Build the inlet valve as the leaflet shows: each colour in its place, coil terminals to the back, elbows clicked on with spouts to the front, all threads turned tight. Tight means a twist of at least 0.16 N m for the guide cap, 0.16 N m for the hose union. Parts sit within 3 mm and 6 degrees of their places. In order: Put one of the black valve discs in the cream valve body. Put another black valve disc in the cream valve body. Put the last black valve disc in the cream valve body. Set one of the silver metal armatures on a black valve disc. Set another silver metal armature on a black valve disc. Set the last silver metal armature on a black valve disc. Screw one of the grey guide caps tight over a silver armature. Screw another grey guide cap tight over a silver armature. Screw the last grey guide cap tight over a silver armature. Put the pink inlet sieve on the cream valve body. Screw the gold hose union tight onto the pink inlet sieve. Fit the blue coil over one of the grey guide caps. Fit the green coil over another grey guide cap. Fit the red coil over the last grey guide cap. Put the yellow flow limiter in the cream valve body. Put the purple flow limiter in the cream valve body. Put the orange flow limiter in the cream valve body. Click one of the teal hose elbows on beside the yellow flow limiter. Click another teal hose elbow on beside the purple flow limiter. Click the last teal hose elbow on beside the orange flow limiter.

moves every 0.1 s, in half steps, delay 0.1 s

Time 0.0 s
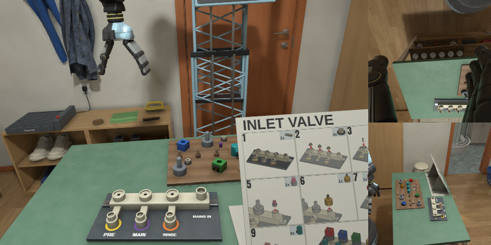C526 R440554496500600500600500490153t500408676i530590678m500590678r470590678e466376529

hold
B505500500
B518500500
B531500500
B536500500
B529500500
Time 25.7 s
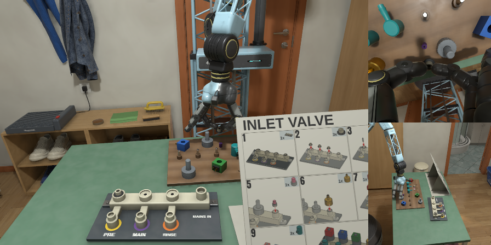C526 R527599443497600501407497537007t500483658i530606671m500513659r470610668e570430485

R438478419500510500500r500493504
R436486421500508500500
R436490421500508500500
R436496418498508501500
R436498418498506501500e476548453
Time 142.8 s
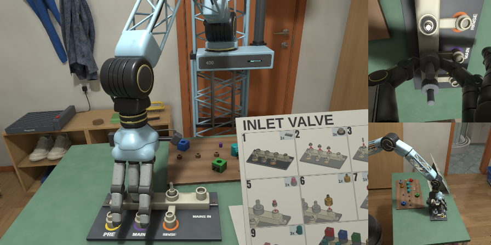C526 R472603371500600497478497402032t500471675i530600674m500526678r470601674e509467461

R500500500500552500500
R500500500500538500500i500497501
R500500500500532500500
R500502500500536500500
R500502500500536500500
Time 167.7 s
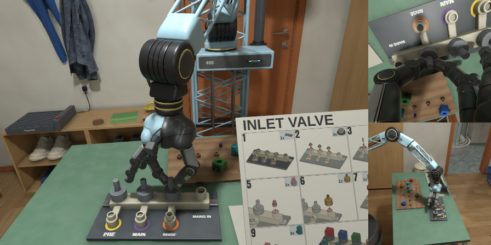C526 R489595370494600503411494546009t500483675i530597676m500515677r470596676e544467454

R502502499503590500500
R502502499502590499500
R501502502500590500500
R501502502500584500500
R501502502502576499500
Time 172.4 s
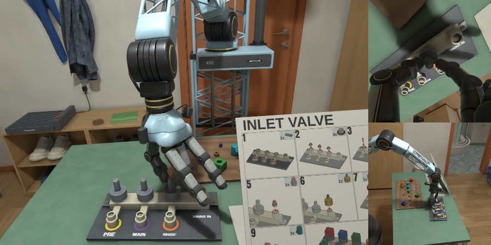C526 R489595370505600496580493440021t500477676i530625657m500521678r470622659e502460468

R499500498500408500500
R499500498500406500500
R500502500500404500500
R502500499499404498500
R500500500500406500500
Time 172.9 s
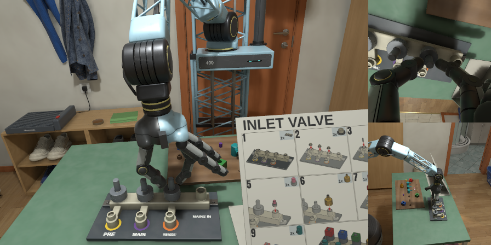C526 R489595370507600502597493525021t500477676i530625657m500521678r470622659e492467469

R500498500500408500500
R502500499500414500500
R502502499500424500500
R500500500500452500500
hold
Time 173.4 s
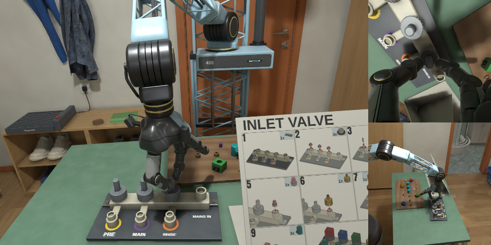C526 R490595370504600506550492586021t500477676i530625657m500521678r470622659e487473469

hold
Rt500501500m500499500r500502498
Rt500504500m500496500
Rt500505500m500495500
Rt500505500m500495500r500503497
Rt500505500m500495500
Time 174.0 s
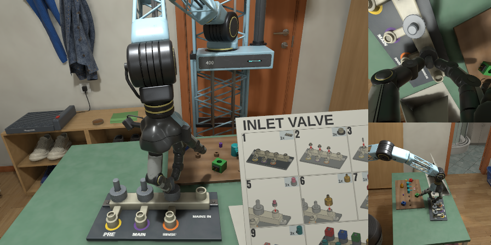C526 R489595370504600507548492587015t500480676i530625657m500518678r470621660e486473469

Rt500501500m500499500
Rt500505498i500498502m500492497r500502498
Rt500510496i500494505m500484493r500499501
Rt500515493i500493506m500477489r500495504
R501500502500524500500i500492506r500493506
R498500501500554500500t500515494i500492506m500478490r500492506
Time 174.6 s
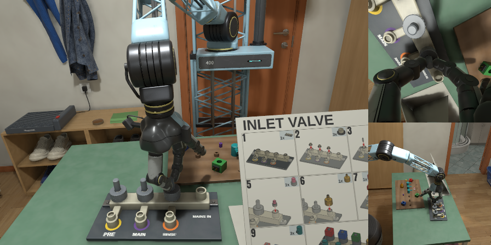C526 R489595370504600507550492586009t500483675i530619662m500515677r470617663e486473469

R498498501500576500500i500492506r500493505
R500498503500588500500i500492505r500495503
R501498502500594500500i500492505
R501498502500596500500i500492505r500501499
R501500502500596500500i500492505
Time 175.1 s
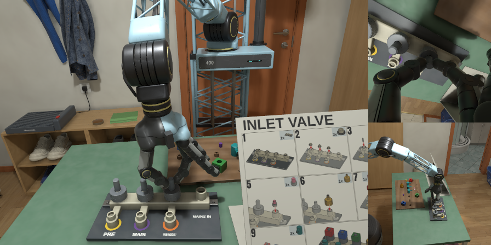C526 R489595370507600502596493527009t500483675i530607670m500515677r470604673e490469469

R501500502500596500500i500492505
R500500500502596499500i500493504
R501500502502594499500
R501500502500592500500
R501500502501590502500
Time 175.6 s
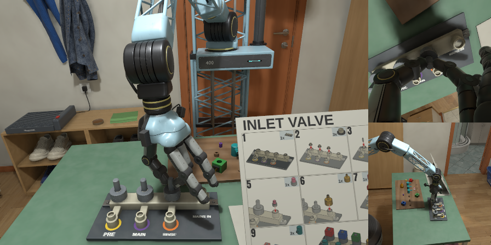C526 R489595370506600496581493441009t500483675i530597676m500515677r470603673e499462468

R501500502500590500500
R500500500500590500500
R500500500500590500500
R502500499503592500500
R502500499503592500500
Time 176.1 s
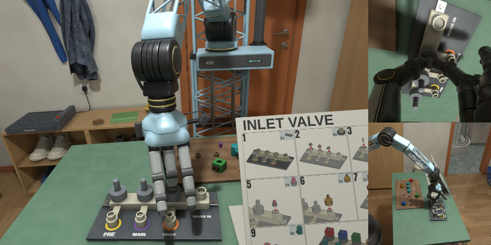C526 R489595370501600493508493401009t500483675i530597676m500515678r470603673e512458465

R502500499500590500500
R500500500500590500500
R500502500501592502500
R502502499501592502500
R502500499501590502500
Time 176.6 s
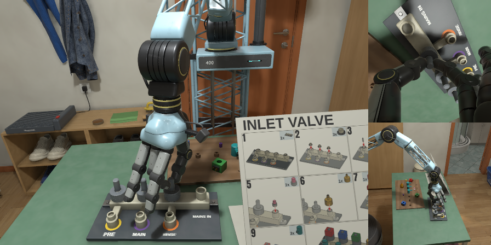C526 R489595370496600495429494430009t500483675i530597676m500515678r470603673e527458461

R500502500500590500500
R500502500500590500500
R500502500501592502500
R500502500503592500500
R500502500502590499500
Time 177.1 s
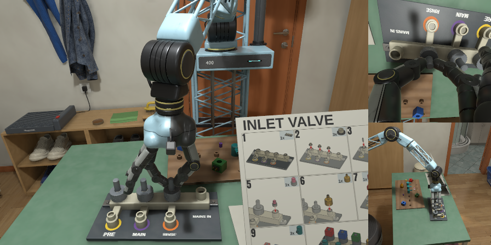C526 R489595370493600501401493508009t500483675i530597676m500515678r470603673e539463456

R500502500500590500500
R500502500501592502500
R500502500503592500500
R500502500502590499500
R500502500500590500500
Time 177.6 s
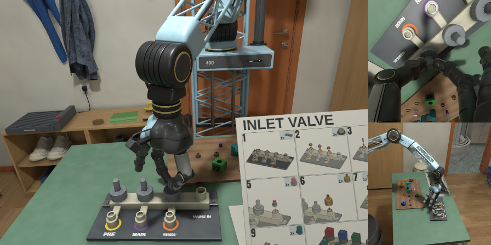C526 R489595370496600506441493581009t500483675i530597676m500515678r470603673e546471452

R500502500500590500500
R500502500500584500500
R500502500500572500500
R500502500502544499500
R500502500502516499500
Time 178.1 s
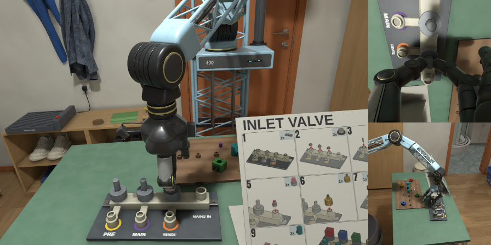C526 R489595370501600507512493599009t500483675i530597676m500515678r470603673e550476450

R500502500500502500500
hold
Rt500512495m500482492r500505497
Rt500504498m500493497r500502499
R501500502t500499500m500500501r500501500
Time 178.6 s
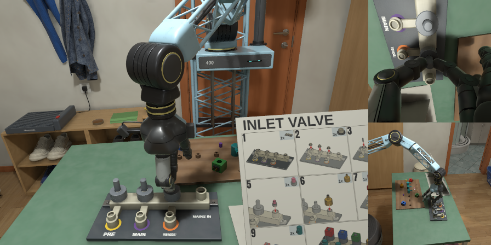C526 R489595370501600507516493599009t500483675i530597676m500515678r470604673e550476450

Rm500501500r500498501
R500500500500496500500t500499500
R500502500500474500500
R500502500500446500500t500497500i500505497m500502500r500503498
R498500501500424500500t500493500i500511494m500507500r500509494e496488505
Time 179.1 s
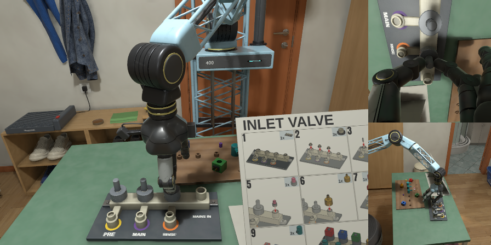C526 R489596370501600507502493600013t500481676i530597676m500517678r470603673e549476450

R500500500498412501500t500489500i500517490m500511500r500514490
R501498502498406501500t500488500i500516490m500512500r500513491
R501498502500406500500t500488500i500514490m500511500r500512490
R500500500500408500500t500491500i500510492m500509500r500509493
R500500500497408500500i500507493m500505500r500506495
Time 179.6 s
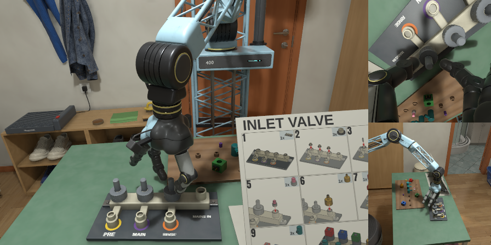C526 R489596370495600505427493568041t500467676i530618663m500531678r470619662e547471452

R501498502499406498500i500504496r500504497
R500496503500406500500i500505496m500501500
R500500503500408500500i500503497
R500500500497408500500i500505496
R500498500497408500500i500502498r500501499
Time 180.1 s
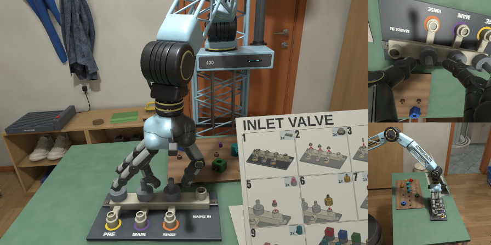C526 R489596370493600500401493486049t500463676i530622659m500535678r470624658e539463456

R498498501500408500500
R498498501500408500500
R498500501500408500500r500502498
R498500501499408498500
R498498501499408498500
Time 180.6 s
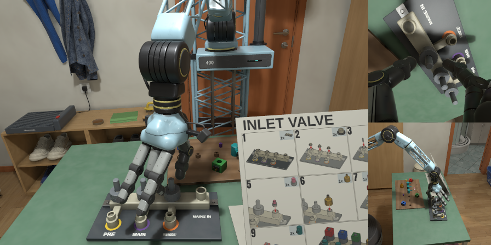C526 R489596370496600495448493415049t500463676i530624657m500535678r470623659e526458461

R497500502500408500500
R498500501500408500500
R500500500499408498500
R497500500499408498500
R497500500500410500500
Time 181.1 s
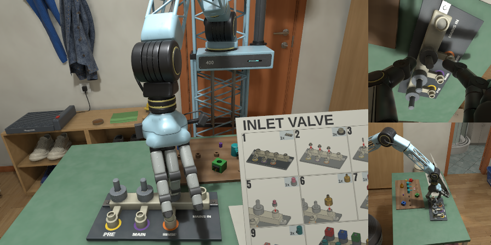C526 R489596370502600494533493406049t500463676i530624657m500535678r470623659e511458465

R500500500500418500500
R500504500500436500500
R500518500502466503500
R502530499505490504500
R503532498
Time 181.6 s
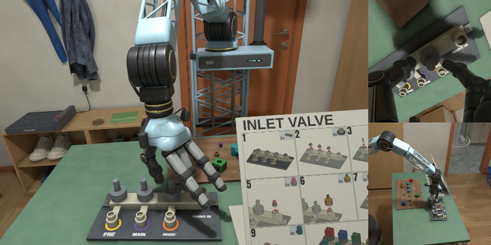C526 R489598370504600497578495438049t500463676i530624657m500535678r470623659e502462467

R498524501
R498512501
hold
hold
hold
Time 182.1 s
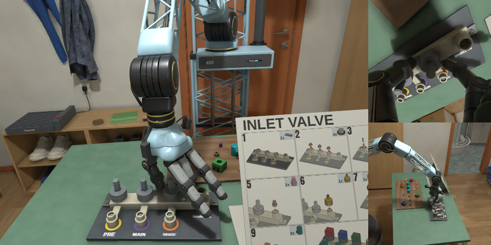C526 R489603370504600498578496438049t500463676i530624657m500535678r470623659e502466464

Rt500503500m500498500r500502498
R501500502t500505500m500495500
Rt500505500
Rt500505500m500495500
Rt500505500m500495500
Rt500505500m500495500
